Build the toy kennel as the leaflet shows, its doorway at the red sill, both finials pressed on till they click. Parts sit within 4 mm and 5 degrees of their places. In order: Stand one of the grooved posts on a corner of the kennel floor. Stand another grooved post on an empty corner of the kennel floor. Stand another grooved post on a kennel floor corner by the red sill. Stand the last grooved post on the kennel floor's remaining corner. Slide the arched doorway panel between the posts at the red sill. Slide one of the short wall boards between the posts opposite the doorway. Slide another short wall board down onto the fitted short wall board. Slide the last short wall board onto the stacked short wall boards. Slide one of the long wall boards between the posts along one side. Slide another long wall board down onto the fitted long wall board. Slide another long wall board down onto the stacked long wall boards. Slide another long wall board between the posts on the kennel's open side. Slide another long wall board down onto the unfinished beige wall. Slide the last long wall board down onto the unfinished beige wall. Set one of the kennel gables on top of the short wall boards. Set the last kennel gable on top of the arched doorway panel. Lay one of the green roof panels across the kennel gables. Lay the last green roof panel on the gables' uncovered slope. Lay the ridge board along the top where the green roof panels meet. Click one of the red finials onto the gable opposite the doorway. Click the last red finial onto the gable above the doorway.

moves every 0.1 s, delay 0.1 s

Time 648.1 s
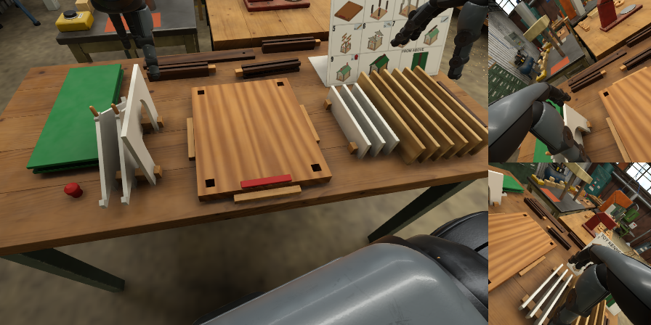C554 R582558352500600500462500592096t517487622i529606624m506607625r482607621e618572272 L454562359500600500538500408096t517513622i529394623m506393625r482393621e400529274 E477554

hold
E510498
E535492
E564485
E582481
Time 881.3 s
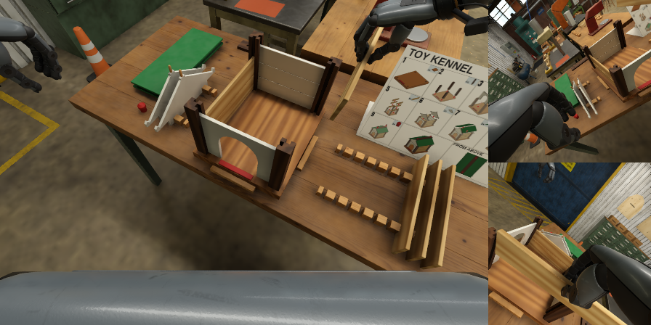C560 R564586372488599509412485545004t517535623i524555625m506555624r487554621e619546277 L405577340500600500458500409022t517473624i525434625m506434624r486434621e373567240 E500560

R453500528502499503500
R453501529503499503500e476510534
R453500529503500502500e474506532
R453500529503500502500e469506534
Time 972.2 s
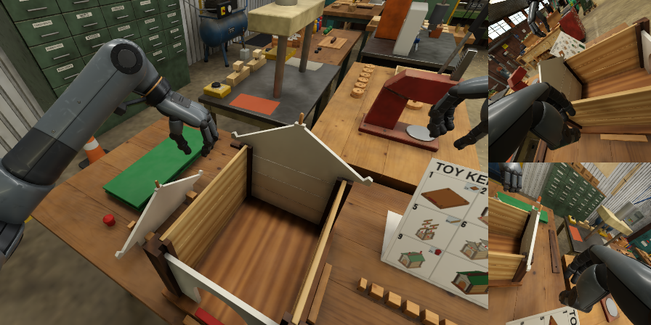C543 R594565339500600500457500590023t516527624i525567625m506566624r486566621e620522229 L467592357501600500400501507023t517473624i525433625m506434625r486434621e401580291 E500543

L456532498500520501500
L457532498500519501500
L458532499500518501500e490492495
L465533499500516501500e492491497
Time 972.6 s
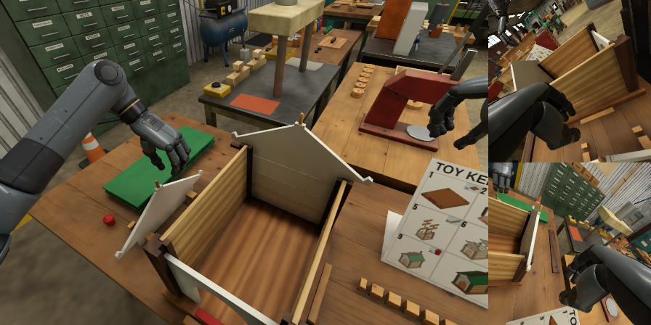C543 R594565339500600500457500590023t516527624i525567625m506566624r486566621e620522229 L448606356501600500407501536023t517473624i525433625m506434625r486434621e397580288 E500543

L472533500500512501500
L484531499500507501500
L493526499500504501500
L498515500
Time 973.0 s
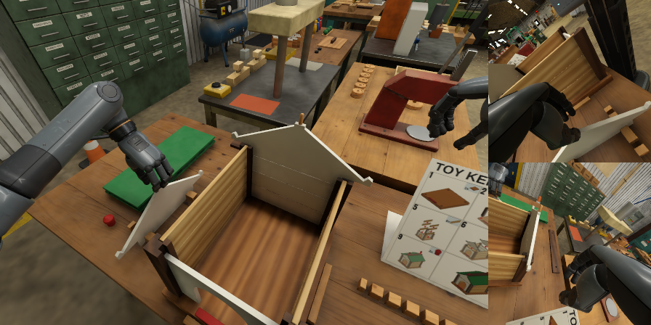C543 R594565339500600500457500590023t516527624i525567625m506566624r486566621e620522229 L438620356500600500413500549023t517473624i525433625m506434625r486434621e397581287 E500543

hold
L501500500
hold
L501501500
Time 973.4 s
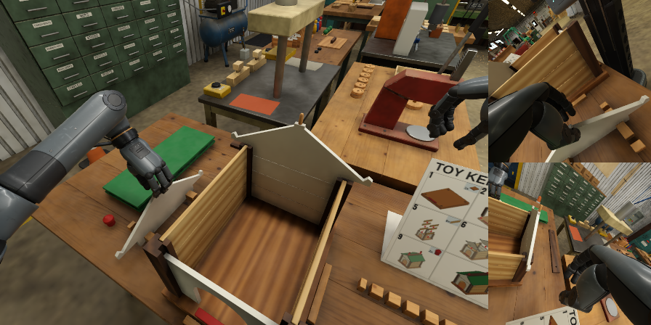C543 R594565339500600500457500590023t516527624i525567625m506566624r486566621e620522229 L438623356500600500414500550023t517473624i525433625m506434625r486434621e398581287 E500543

L501507501
L500514501
L500516500
L500514500
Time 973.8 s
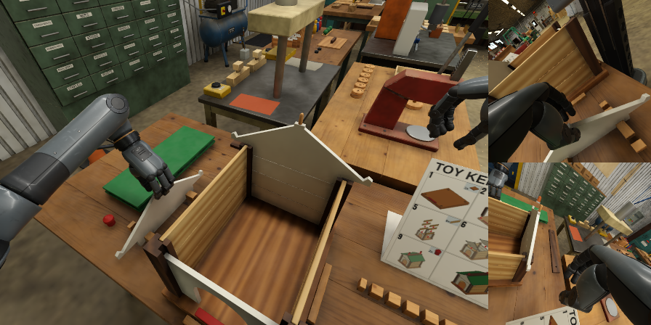C543 R594565339500600500457500590023t516527624i525567625m506566624r486566621e620522229 L438627356500600500414500550023t517473624i525433625m506434625r486434621e398583287 E500543

L500512500
L500509500
L500505500
hold
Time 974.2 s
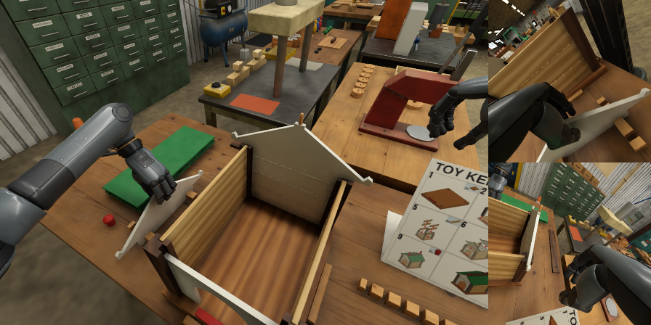C543 R594565339500600500457500590023t516527624i525567625m506566624r486566621e620522229 L438632356500600500414500550023t517473624i525433625m506434625r486434621e399584287 E500543

hold
hold
Lt500495500i499506500m500505500r500506500
hold
Lt500495500i499506500m500505500r501506500
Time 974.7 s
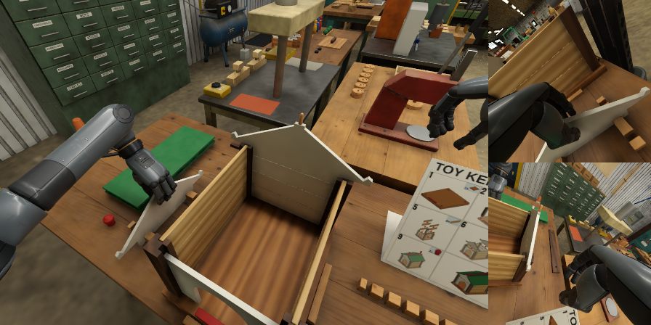C543 R594565339500600500457500590023t516527624i525567625m506566624r486566621e620522229 L438632356500600500414500550015t517470624i525438625m506437625r486438621e399584287 E500543

Lt500496500i499506500m500505500r501506500
Lt500496500i499506500m500505500r501506500
Lt500496500i499507500m500506500r501506500
Lt499500500i500502500m500506500r500501499
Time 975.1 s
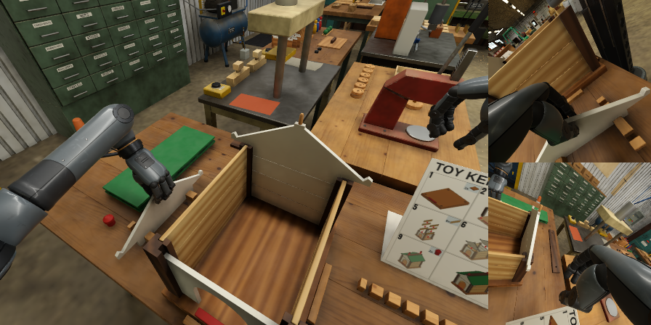C543 R594565339500600500457500590023t516527624i525567625m506566624r486566621e620522229 L438632357500600500414500550007t517467624i524443626m506443625r487444622e399584287 E500543

Lt500497499i500503499m500501499r500502499
Lt502480493i499511495m500504497r500503499
Lt505465484i498520491m500508495r500504498
Lt507456476i498526487m500512494r501507497
hold
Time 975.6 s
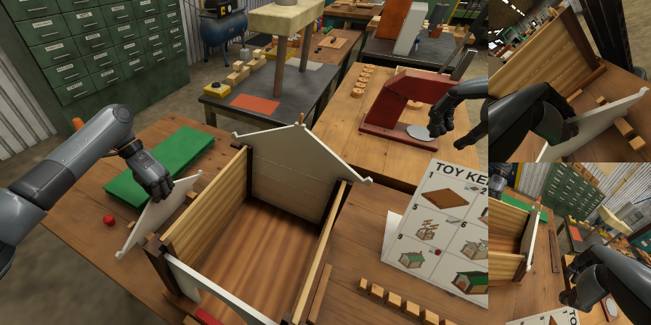C543 R594565339500600500457500590023t516527624i525567625m506566624r486566621e620522229 L438632356500600500414500550004t517465623i524445625m506445624r487445621e399584287 E500543

hold
Li498526486
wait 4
L500494500
L500484500
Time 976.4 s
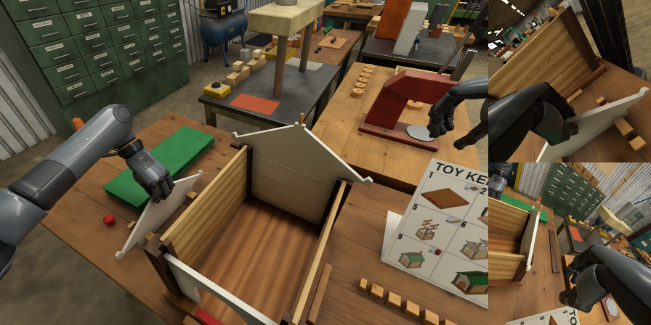C543 R594565339500600500457500590023t516527624i525567625m506566624r486566621e620522229 L438632356500600500414500550003t516465623i524445625m506445624r487445621e399584287 E500543

L500471500501499500500
L501459499500497500500e491484501
L504451499500492501500e486474500
L507447498500487503500e486472500
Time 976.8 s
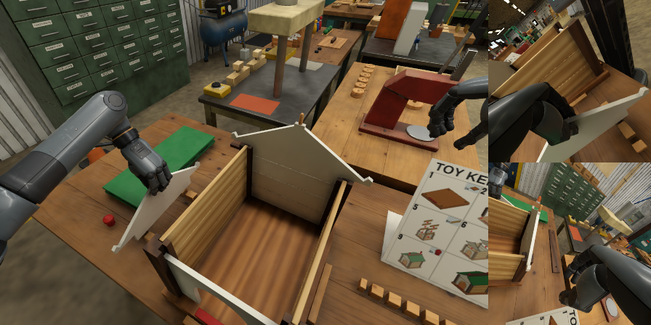C543 R594565339500600500457500590023t516527624i525567625m506566624r486566621e620522229 L438618356499600500412499547003t516465623i524445625m506445624r487446621e395577287 E500543

L509445498499483504500e489476498
L509444498499481504500
L509444499499481504500
L509444499499482504500
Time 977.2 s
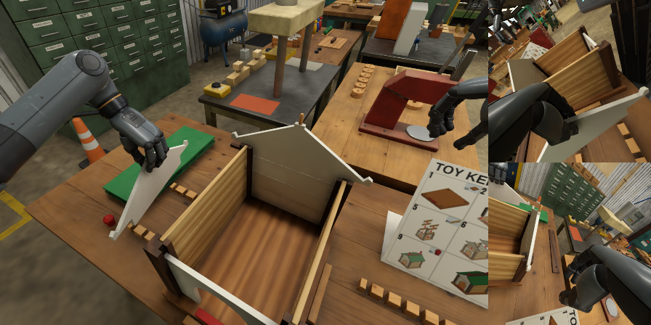C543 R594565339500600500457500590023t516527624i525567625m506566624r486566621e620522229 L442594356493600498403494524003t516465623i524445625m506445624r487446621e392568287 E500543

L510444498499482504500
L509444498499481504500
L509444498499481504500
L509444498500482504500e504471507
